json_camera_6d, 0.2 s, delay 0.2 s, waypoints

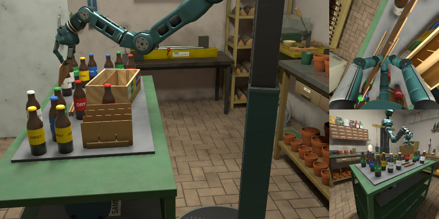R -439 -212 1486, -23 82 52, 97 18 16, 0, tips 0 -11 152, 5 3 151, -6 4 152. Base. Camera 1422, -1 -93 -36
{"arm": {"position": [-0.439, -0.212, 1.486], "rotation": [-0.041, -0.538, 0.842, 0.971, 0.176, 0.160], "gripper": 0.000, "thumb": [0.000, -0.011, 0.152], "index": [0.005, 0.003, 0.151], "middle": [-0.006, 0.004, 0.152]}, "base": [0.000, 0.000, 0.000]}

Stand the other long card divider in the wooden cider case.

{"arm": {"position": [-0.347, -0.245, 1.530], "rotation": [0.005, -0.543, 0.840, 0.986, 0.141, 0.086], "gripper": 0.007, "thumb": [0.000, 0.005, 0.143], "index": [-0.013, -0.008, 0.137], "middle": [0.013, -0.008, 0.137]}, "base": [0.000, 0.000, -0.001]}
